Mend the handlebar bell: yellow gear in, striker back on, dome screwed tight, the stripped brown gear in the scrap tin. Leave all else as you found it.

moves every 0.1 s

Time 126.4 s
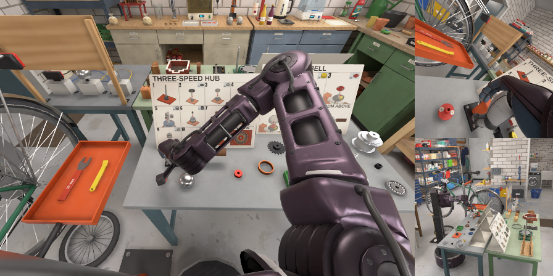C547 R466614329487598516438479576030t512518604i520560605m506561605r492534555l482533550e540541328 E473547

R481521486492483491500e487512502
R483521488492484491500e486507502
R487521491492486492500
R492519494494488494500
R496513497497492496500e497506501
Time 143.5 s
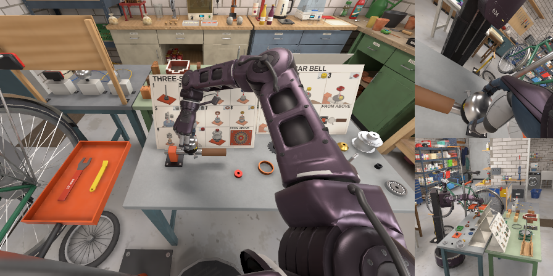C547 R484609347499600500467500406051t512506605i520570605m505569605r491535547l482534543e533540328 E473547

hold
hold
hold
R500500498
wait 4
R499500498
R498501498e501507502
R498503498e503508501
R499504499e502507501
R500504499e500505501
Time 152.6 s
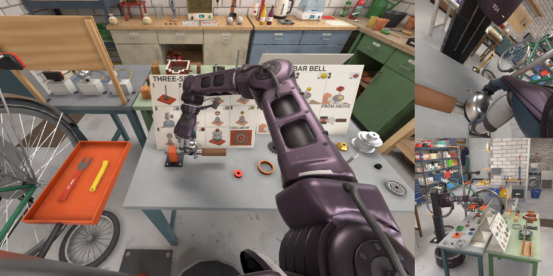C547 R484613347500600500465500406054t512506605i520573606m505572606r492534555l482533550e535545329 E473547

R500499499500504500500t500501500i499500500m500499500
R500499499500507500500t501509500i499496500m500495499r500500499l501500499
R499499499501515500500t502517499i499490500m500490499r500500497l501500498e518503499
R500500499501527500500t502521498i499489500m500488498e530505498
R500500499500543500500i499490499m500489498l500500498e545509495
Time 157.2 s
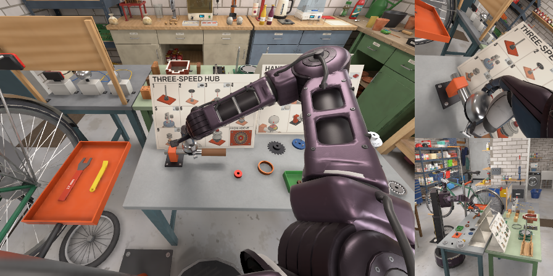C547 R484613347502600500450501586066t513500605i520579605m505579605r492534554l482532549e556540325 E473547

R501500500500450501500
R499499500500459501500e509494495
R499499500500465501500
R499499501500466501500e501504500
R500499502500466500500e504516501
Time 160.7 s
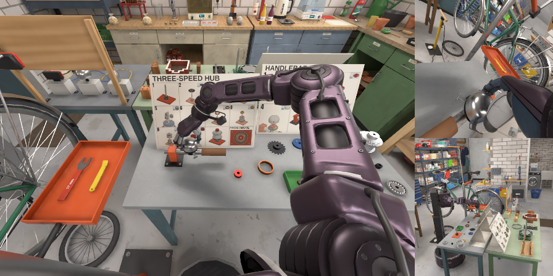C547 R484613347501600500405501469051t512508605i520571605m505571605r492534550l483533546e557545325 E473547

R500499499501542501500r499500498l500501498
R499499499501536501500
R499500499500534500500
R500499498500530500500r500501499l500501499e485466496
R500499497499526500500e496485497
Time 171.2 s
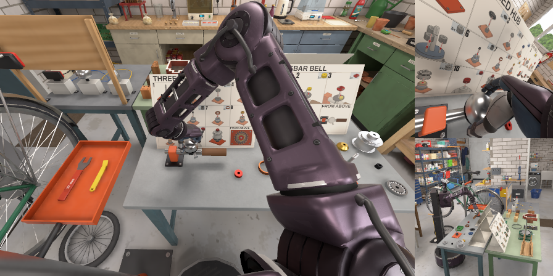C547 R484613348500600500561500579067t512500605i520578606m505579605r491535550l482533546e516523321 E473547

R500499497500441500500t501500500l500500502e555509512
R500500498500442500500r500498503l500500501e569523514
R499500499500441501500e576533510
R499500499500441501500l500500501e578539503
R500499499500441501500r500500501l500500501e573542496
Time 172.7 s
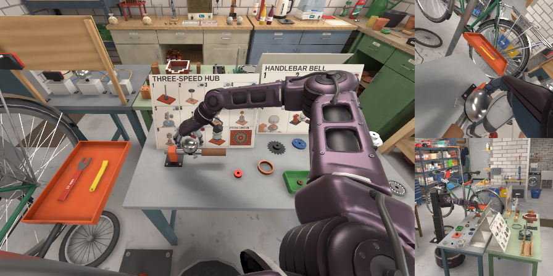C547 R484613347501600500401501484067t512500605i520579606m505579605r491534555l482533550e562548323 E473547

R499499498500443501500
R498499498500441501500e457513514
R499500498500447500500
R499499498500457500500e460497509
R499500498500465499500
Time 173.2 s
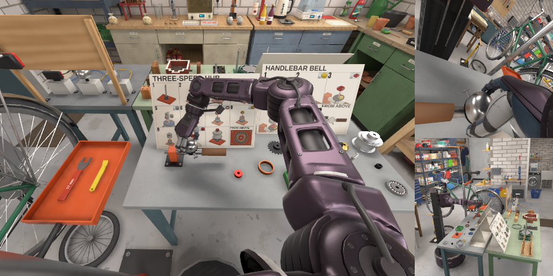C547 R484613347499600499446499416067t512500605i520579606m505579605r491534555l482533550e546554328 E473547

R500500499501469499500
R500500499501480499500e467468500
R500498501501491500500
hold
hold
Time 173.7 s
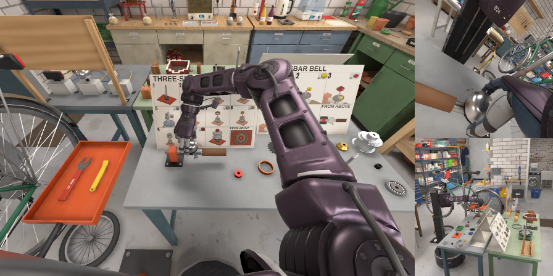C547 R484613347499600500467500406067t512500605i520579606m505579605r491534555l482533550e534545329 E473547

hold
hold
Rt500505500i500496500m500495500
hold
R500499498500501500500i500496500m500495500
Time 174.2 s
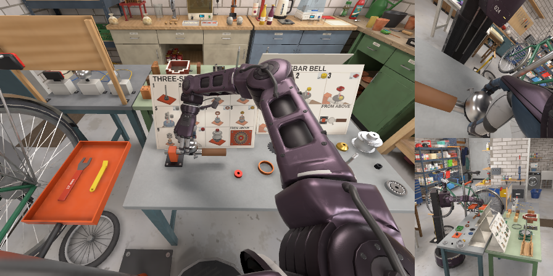C547 R484613347499600500467500406059t513504605i520575606m505575605r491534555l482533550e534545329 E473547

R500499498500502500500t500504500i500496500m500495500
Rt500504500i500496500m500495500
R499500498501503500500t500504500i500496500m500495500
R499500499501504500500t500501500i500501500m500499500
R500500499500506500500t500509500i499497500m500496499r500500499l500500499
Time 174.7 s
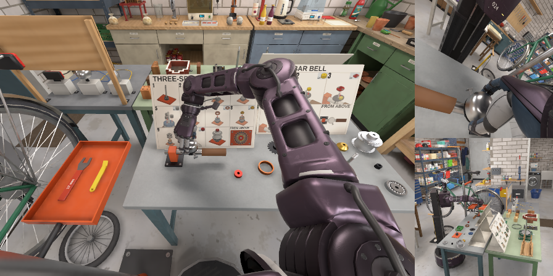C547 R484613347499600501462500407054t512505604i520573606m505572606r491534555l482533550e535545329 E473547

R500499499500514500500t501517499i499493500m500493499r500500497l501500498e516505500
R500500499500524500500t502522498i499489500m500489498
R500500498500539500500i499490499l501501498e542509496
R500499498500550500500t502522497i499489499m499488498r500500498l501500498e551510492
R500499499500557500500r500500498
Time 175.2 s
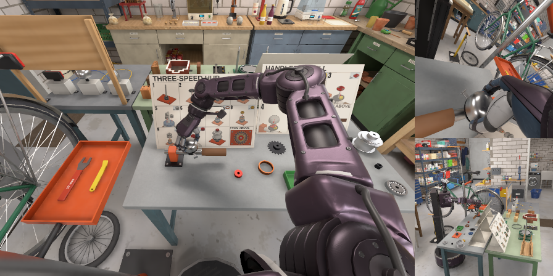C547 R484613347500600501419501441051t512508605i520571605m505571605r492534552l483533547e549547327 E473547

R500499499500558500500t503522497r500500498l500500498
R500499499500554500500r500500498l500500498e525475489
R499500499501550501500
R499500499501543501500r500500498l500500498
R500499498500533501500e488463495
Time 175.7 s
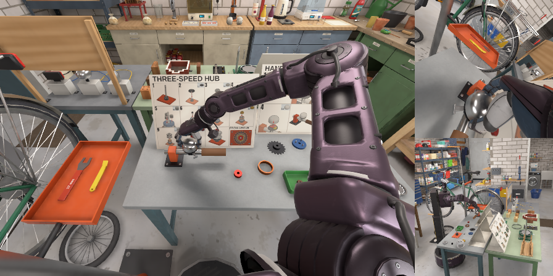C547 R484613348500600501402500518051t513508605i520571605m505571605r492534549l482533544e558535323 E473547

R500499498499527500500e493478496
R500500497499523500500e504502499
R499500498500523500500t501522497r500501499l500501499
R499500498500527500500e516530502
R499500498500539499500e513539504
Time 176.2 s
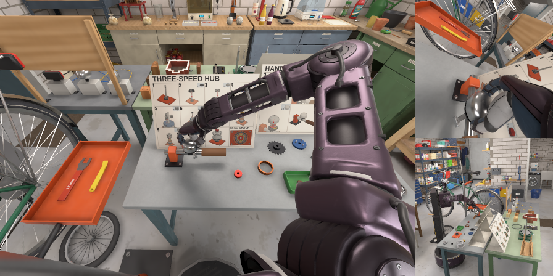C547 R484613347501600500417501556051t510508605i520571605m504571605r492534548l482534543e559535322 E473547

R500500499500551500500
R500499500501559500500
R500499499501557500500t504521497r500501499l500501500e466503511
R500500499501545500500
R500499499500533499500e469490506
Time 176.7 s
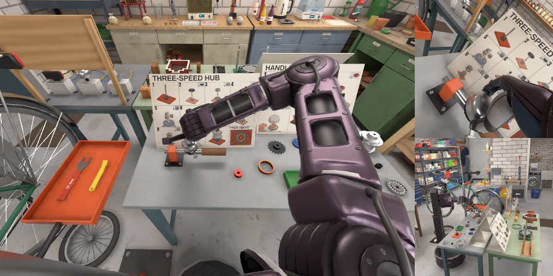C547 R484613347499600500484500599051t511508605i520571605m505571605r492535547l482535543e552542326 E473547

R500499499500526499500e472487504
R500499499500525499500e469480502
R500500499500525499500e468479500
R500499499500524499500e468479498
R500499499500524499500e467480496
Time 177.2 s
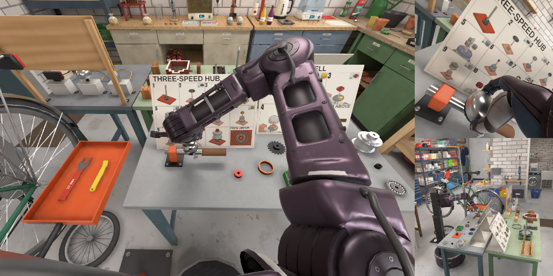C547 R484613347500600500524500597051t510508604i520571605m505571605r492535547l482535543e538535327 E473547

R500499499500524499500e467482495
R500499499500525500500t506522497r499501500e467482493
R500499499500525500500e468483492
R500499499500524500500e469485491
R500499499500522500500t509522497
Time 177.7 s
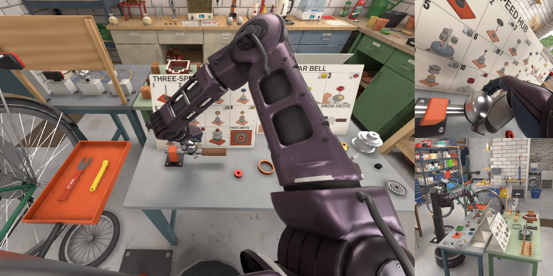C547 R484613347500600499559501581050t507508604i521571605m505571605r491536547l482535543e523526324 E473547

R499499499500517499500
R499499499500513499500t514522497i497489499e490502499
R497499500500510500500
R497499501500509500500t515522497i497489499m500491498e491497497
R497499501500508500500
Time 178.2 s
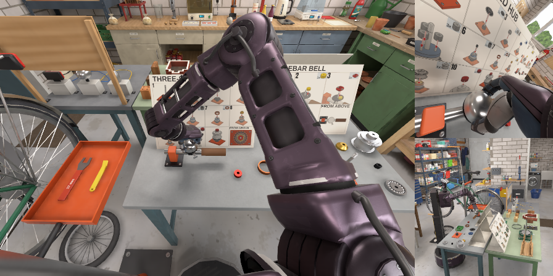C547 R484613347500600499573500568050t509508604i520571605m505570605r491536547l482535543e517526323 E473547

R498499500500508500500e490496496
R498499500500508500500
R498499500500509500500t514523497
R498499500500509500500e494501499
R499500499500498500500
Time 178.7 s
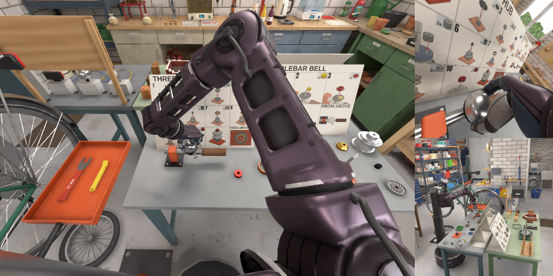C547 R484613347500600499581500559051t509508604i520571605m506571605r491536547l482535543e514525322 E473547

hold
hold
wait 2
R499500500500499500500t508514499i498493500m499493499
Rt501502500i500499500m500499500
R499500500500498500500t500498500i500502500m500502500
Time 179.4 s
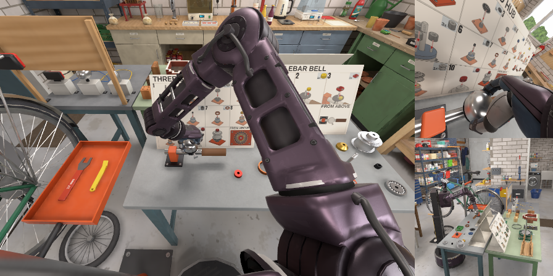C547 R484613347500600499577500564052t511507605i519572605m505571605r491536547l482535543e515524322 E473547

R499498499500497500500t500497500i500504500m500504500
R499490499500492500500t501493500i500508500m500508500r500499501l500500501
R499481499501486500500t501489500i500510500m500511500r500500503l500499503
R500474498502482500500t501492500i500507500m500508500r500499504l500499502
R501473497503480501500l501498504
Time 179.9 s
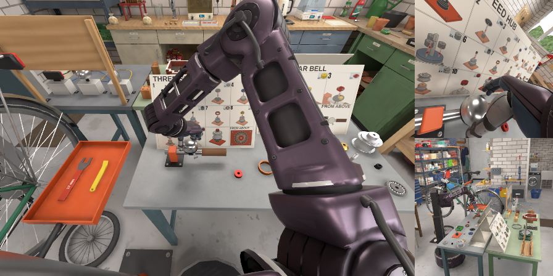C547 R484608347500600500565500576074t512496605i520582605m505582605r491535550l481534545e519519321 E473547

R502473498506480502500t501500500r501498503l501500503
R504475500508480502500r500499504l500500503
R508478501509481502500r500499504l500500501
R511480502509481502500r500500502l500500501
R515482503509481501500r500500501
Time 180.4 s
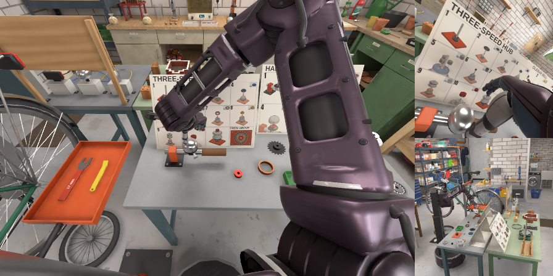C547 R487596348495599512538491592075t513495605i520583605m505583605r491534555l482533549e531511317 E473547

R518484504510481500500l501500501e543500497
R519485504510481499500e550509500
R520486505510482498500e554516500
R521486506511482497500e555520497
R521487506511482496500e555524494
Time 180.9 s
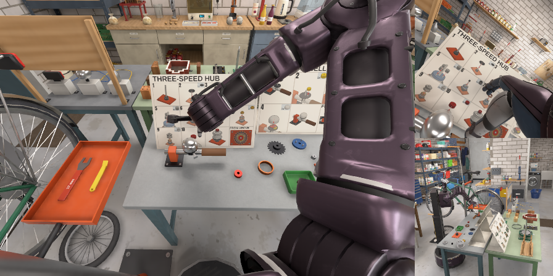C547 R496589351492596525508475597075t513495605i520583605m505583605r492534555l482533549e554514316 E473547

R520487505511483496500e555526491
R518488505510485496500e549526489
R511492503507490497500e533519491
hold
R499499499
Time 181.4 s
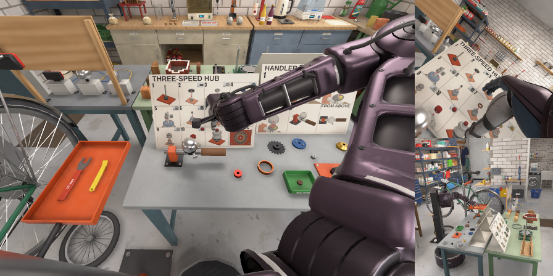C547 R503584354490593536486463592075t513495605i520583605m505583605r492534555l482533549e572523312 E473547

hold
hold
hold
hold
hold
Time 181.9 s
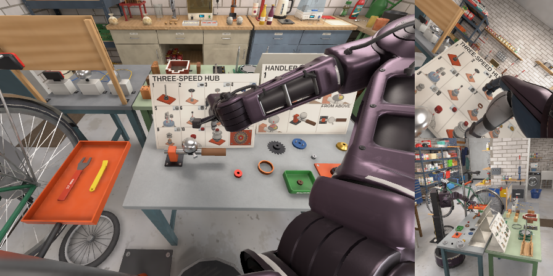C547 R503584354491593536486463592075t513495605i520583605m505583605r492534555l482533549e572523312 E473547

hold
hold
hold
hold
hold
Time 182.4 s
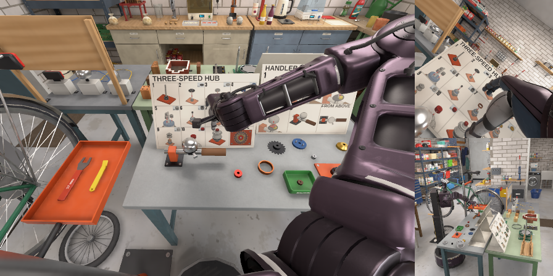C547 R503584354491593536486463592075t513495605i520583605m505583605r492534555l482533549e572523312 E473547

hold
hold
hold
hold
hold
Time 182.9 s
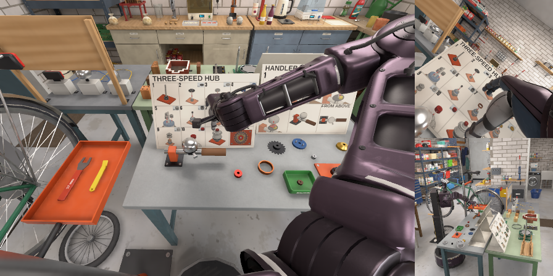C547 R503584354491593536486463592075t513495605i520583605m505583605r492534555l482533549e572523312 E473547

done
